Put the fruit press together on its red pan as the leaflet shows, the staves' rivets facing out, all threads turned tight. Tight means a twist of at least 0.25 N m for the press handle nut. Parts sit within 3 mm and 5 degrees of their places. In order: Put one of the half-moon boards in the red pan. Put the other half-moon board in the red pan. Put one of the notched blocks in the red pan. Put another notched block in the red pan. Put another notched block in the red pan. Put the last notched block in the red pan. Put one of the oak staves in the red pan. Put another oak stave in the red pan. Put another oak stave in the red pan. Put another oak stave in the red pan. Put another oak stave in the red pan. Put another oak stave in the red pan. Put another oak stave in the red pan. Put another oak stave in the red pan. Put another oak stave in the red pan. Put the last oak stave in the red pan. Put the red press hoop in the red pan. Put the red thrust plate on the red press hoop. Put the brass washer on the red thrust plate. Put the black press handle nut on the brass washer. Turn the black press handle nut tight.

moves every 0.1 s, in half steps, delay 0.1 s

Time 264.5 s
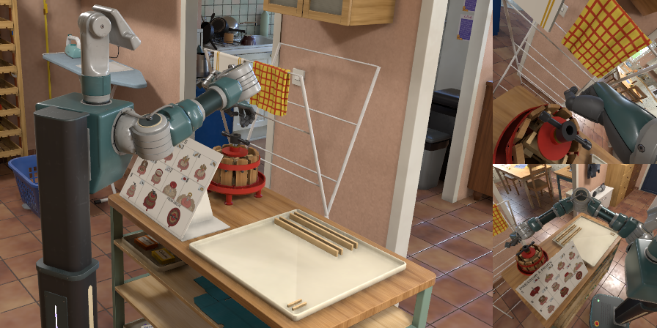C520 R499663787510599511570486570000t542569588i516565628m505549596r488551600l473558597e499599685

Rt485482497i500494499m500497492l505492474
Rt494495498i500497499m500500494r500499493l503500491
R501502498t498498498i500497499r500500496l501500497
R520518496501500498500t499499498i500496499
R537534488
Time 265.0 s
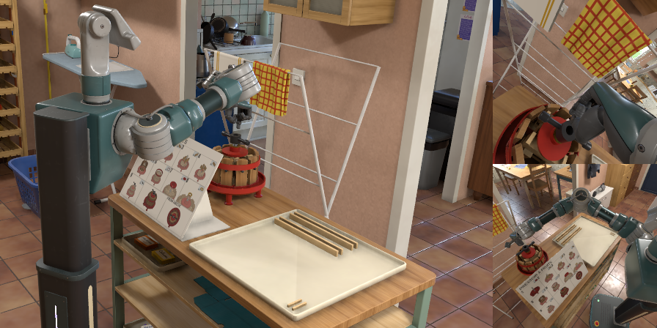C520 R499663787510599511570485570000t522544581i517550625m506544575r490540567l477538560e499599685

R540538463501500498500
R528532437e541500456
R500520421e542492449
R470508418e541502450
R439500439e524506473
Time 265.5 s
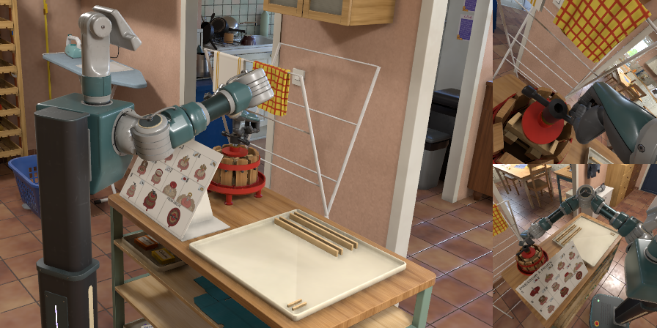C520 R506671774511599512569484570000t521544581i517549625m506544574r490540566l478538560e508601676

R417500465e497500503
R410500503e471496536
R417500537i500497499e454502556
R444500565e448512563
R474500581e449520559
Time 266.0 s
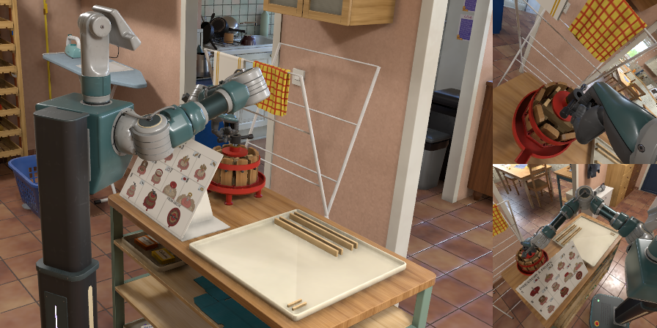C520 R487671772511599512569484570000t521544581i517549625m506544574r490540566l478538560e506600679

R513500583i500498499e459526547
R545500571e474532533
R571500541i500501500e498524509
R584500510
R583498472501500498500i499504502
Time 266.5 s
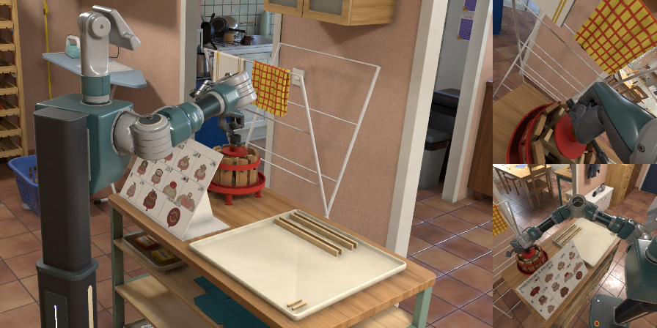C520 R495672790510599511569485570000t521544581i518544623m506544574r490540566l478538560e497606689

R565498440
R534498418e555484437
R498500411e545480439
R459500422e527484460
R429500441e509488484
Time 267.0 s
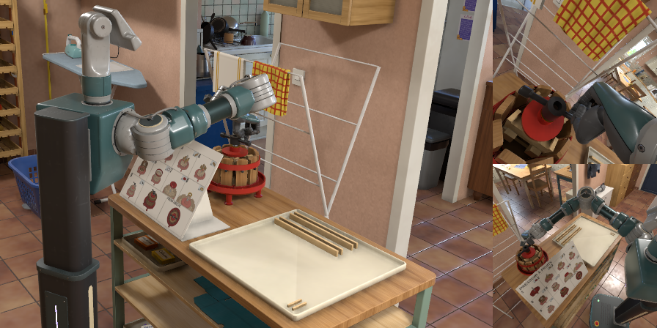C520 R506672772511599512569484570000t521544581i517549625m506544574r490540566l478538560e510604675

R413500478e486492517
R410500512i500497499e466496542
R424502545e452504559
R447500570e446512562
R486500583i500498499e451522556
